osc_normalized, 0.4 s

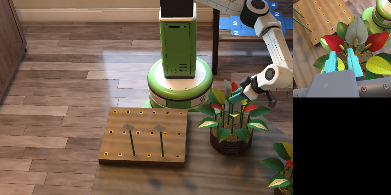R 697 272 1070, -26 -61 -75, -92 39 0, 24. Base. Camera 1972 163 2351, -70 -13 -71, -10 99 -8

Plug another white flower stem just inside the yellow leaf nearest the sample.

[0.134, -0.467, 0.115, -0.052, 0.028, 0.438, 0.44, 0.000, 0.000, 0.000]
